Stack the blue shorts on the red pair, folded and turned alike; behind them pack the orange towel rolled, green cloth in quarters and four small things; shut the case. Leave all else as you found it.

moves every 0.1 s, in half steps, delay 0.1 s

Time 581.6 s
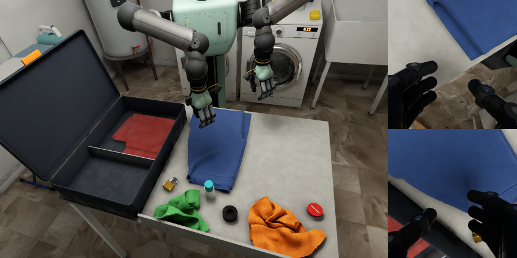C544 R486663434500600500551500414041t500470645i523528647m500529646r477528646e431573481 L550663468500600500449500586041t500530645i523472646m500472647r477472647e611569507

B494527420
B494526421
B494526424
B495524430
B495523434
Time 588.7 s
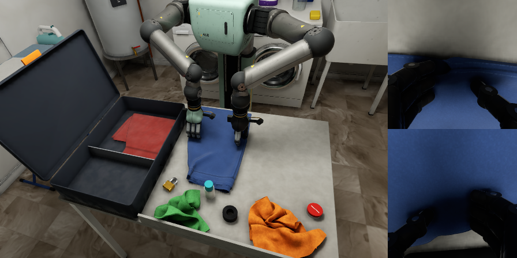C544 R481705457499600497471497404046t500467644i523531647m500530646r477530646e440602512 L529706442501600503470503405045t500533645i523470646m500470647r477470647e593600450

Rt500504500i500495500m500495500r500495500 L501504504500500500500t500496500i500505500m500506500r500505500
R499506502500502500500t500505500i500495500r500495500 Lt500496500i500505500m500506500r500505500
Ri500495500m500495500r500495500 Lt500496500i500505500m500506500r500505500
Ri500495500m500495500r500495500 Lt500495500i500505500m500506500r500505500
Rt500505500i500495500r500495500 Li500505500m500506499r500505500
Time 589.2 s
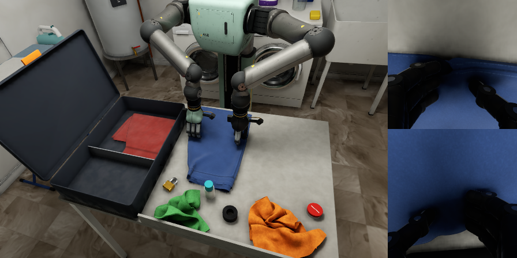C544 R481705457499600498470497405038t500469645i523526647m500525646r477523647e440602512 L529706442500600502470502405036t500531645i523477646m500476647r477475647e593600450

Ri500495500m500495500r500495500 Li500505500m500506499r500506500
Ri500495500m500495500r500495500 L501502504500500498500t500495500i500505500m500506499
R499506502500500500500t500505500i500495500m500495500r500495500 Li500505500m500505500r500506500
Ri500494500m500495500r500495500 Li500505500m500505500r500506500
Ri500494500m500495500r500495500 Lt500495500i500505500m500505500r500506500
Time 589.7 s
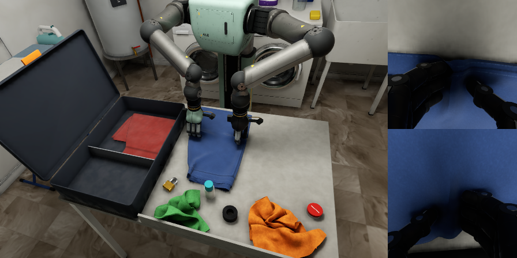C544 R481705457499600498470498405030t500472645i523521647m500519647r477517647e440602512 L529706442501600502470502405026t500527645i523484647m500483647r477481647e593600450

Rt500505500i500494500m500495500r500495500 Li500505500m500505500r500506500
Ri500494500m500495500r500495500 Lt500495500i500505500m500505500r500507499
Rt500505500i500494500m500495500r500494500 L500504502500500500500t500495500i500505500m500506500r500507499
Rt500505500i500494500m500495500r500494500 Lt500495500i500505500m500506500r500506500
Rt500505500i500493499m500495500r500494500 Lt500495500i500505500m500506500r500506500
